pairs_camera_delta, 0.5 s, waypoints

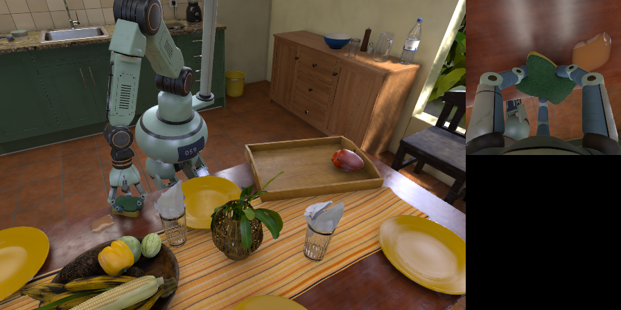R -351 166 950, -3 90 44, -99 -10 13, 50, tips 0 -33 147, 28 16 146, -29 16 147. Camera 1470, 0 -82 -58

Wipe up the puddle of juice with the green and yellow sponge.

position x=-61 y=+25 z=-33 rotation rx=-0.1 ry=+0.0 rz=+0.2 grip=-10 thumb thumb_x=+0 thumb_y=+5 thumb_z=-2 index index_x=-5 index_y=-3 index_z=-2 middle middle_x=+6 middle_y=-3 middle_z=-2
